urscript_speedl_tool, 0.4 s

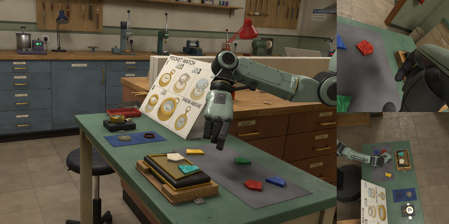R 172 344 934, -2 100 0, -21 0 -98, 29, tips 22 23 129, 22 89 131, 8 53 90, -13 49 79. Base. Camera 404, 1 26 97, 100 -6 0

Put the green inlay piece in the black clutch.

speedl(in_tool([0.133, -0.090, 0.078, 0.00, -0.01, -1.24]), a=5)
rq_move(190)
set_thumb([0.000, 0.000, 0.000])
set_index([0.000, 0.000, 0.000])
set_middle([0.000, 0.000, 0.000])
set_ring([0.000, 0.000, 0.000])
set_base([0.000, 0.000, 0.000])
